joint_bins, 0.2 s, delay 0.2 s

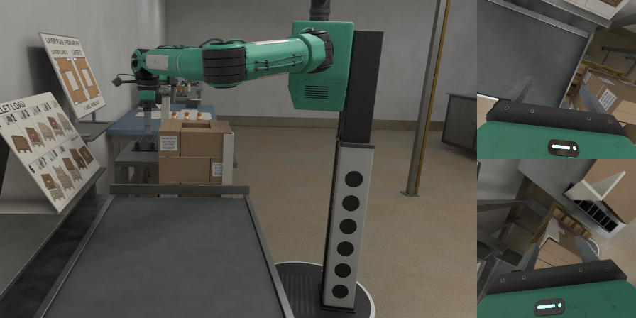R joints 85 30 -84 77 85 -92 -103, 698 -173 1063, -1 1 -100, -51 -86 0, 74. L joints 78 58 -81 101 83 -90 -116, 588 341 1037, 1 0 -100, 36 -93 0, 99. Torso joints 735. Base. Camera 134 1509 1267, 13 -96 -26, -99 -14 4

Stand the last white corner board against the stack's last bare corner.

132 134 131 117 127 123 110 173 128 128 128 128 128 128 128 230 128 128 128 128
